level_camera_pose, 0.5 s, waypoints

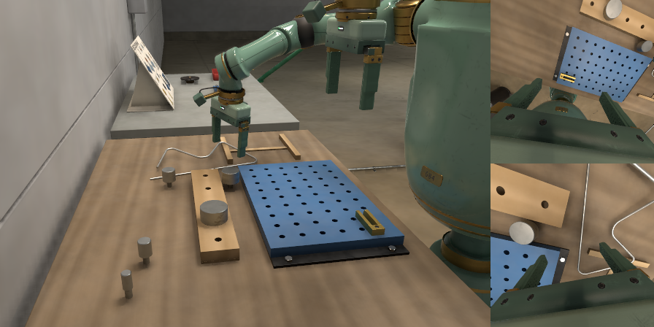R -43 367 1019, -6 100 7, -63 -9 77, 100. L 176 155 689, 0 100 0, -26 0 96, 110. Base. Camera 436, 0 38 92, 100 0 0
R489592505494600507437491577100 L544539422500600500474500596110 B500500500

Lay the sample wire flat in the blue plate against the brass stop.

R474590516495599511461487591100
